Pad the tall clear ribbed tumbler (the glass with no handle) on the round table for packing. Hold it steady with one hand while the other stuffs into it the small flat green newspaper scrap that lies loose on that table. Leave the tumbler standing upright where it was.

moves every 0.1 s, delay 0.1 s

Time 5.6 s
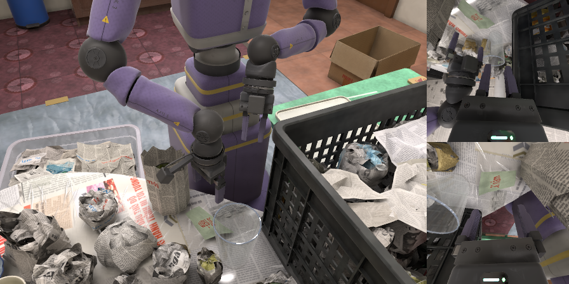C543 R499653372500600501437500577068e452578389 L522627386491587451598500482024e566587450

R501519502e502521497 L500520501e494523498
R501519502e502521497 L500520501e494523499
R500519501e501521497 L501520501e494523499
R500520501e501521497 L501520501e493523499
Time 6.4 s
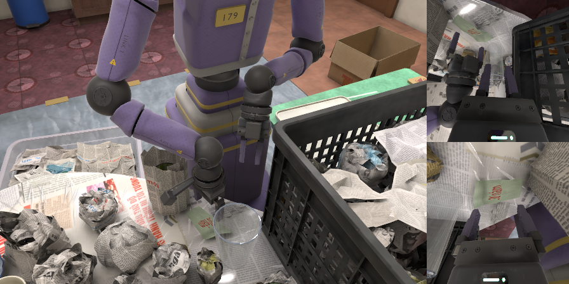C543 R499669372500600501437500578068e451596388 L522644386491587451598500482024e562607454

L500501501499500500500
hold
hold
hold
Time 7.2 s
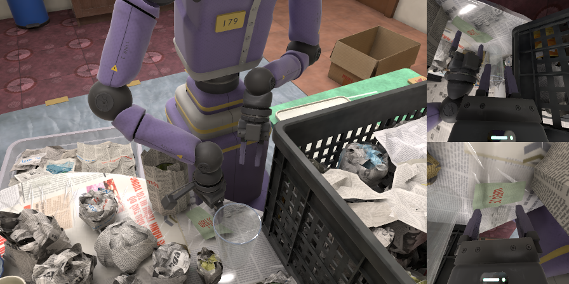C543 R499673372500600500437500577062e452598388 L522644386491586451598500482024e561608455

R500520500
R500517500
R500512500
R500506501499500500460
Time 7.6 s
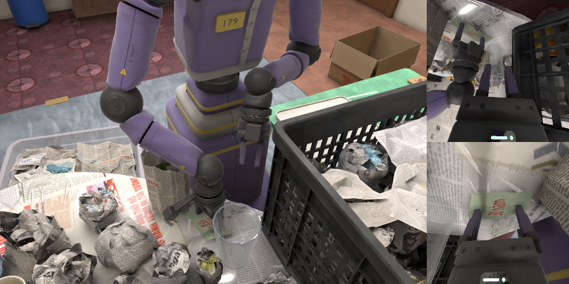C543 R499681371499600500436500577062e457601389 L522644386491586451598500482024e561608455

R500502502499500500490
R500502502500500500490
R501502502500500500490
R501502503500500500490
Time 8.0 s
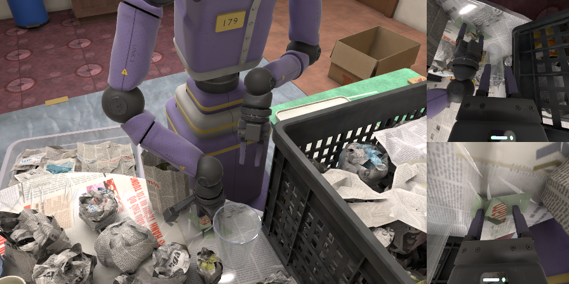C543 R499682371500600500436500577051e457601389 L522644386491586451598500482024e561608455

R501502503500500500490
R502502503500500500490
R502501503500500500490
R501501503500500501490
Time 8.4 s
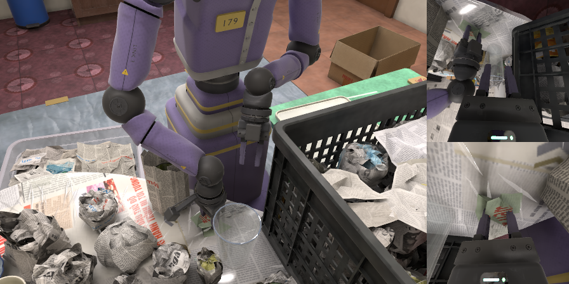C543 R499682371500600500436500577026e457601389 L522644386491586451598500482024e561608455

R501501502500500501490
R500501502500500500490
R500501502500500500490
R499501502500501500490
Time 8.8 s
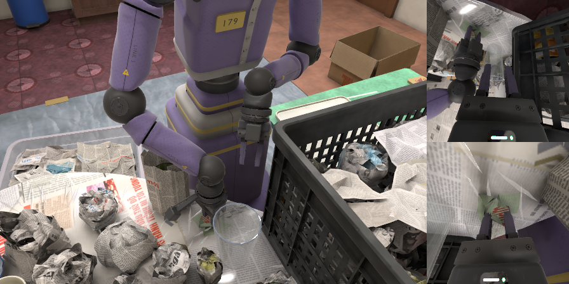C543 R500682372500600500436500577020e458601390 L522644386491586451598500482024e561609455

R500501501500501500490
R500502502500500500493
R500502502500500500494
R500502502499500500494
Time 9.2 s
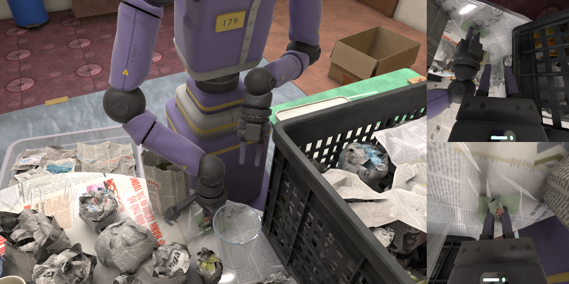C543 R500682372500600500436500577012e458601390 L522644386491586451598500481024e561608455

R500502501499500500494
hold
hold
R499498502
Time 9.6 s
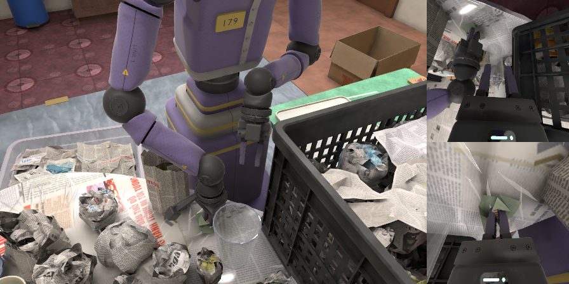C543 R500682372500600499436500577005e458601390 L522644386491586451598500482024e561609455

R499493502
R501483501500500501490
R501472501
R501463500
